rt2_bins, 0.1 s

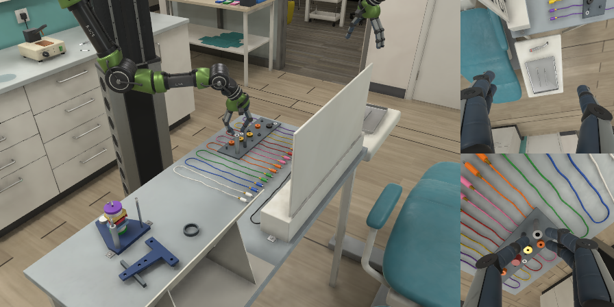R 358 232 119, -1 -4 -100, -34 -94 4, 24, tips 0 -21 145, 12 20 146, -12 20 146. L 473 759 394, -1 0 -100, -99 -10 1, 126, tips 0 75 145, 12 -74 147, -12 -74 147. Base. Camera 1492 -518 909, -71 44 -55, 55 83 -3

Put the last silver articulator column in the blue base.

0 128 128 122 128 128 128 206 128 128 128 128 128 128 128 128 128 128 128 128 128 128 128 0 128 128 128 128 128 128 128 128 128 128 128 128
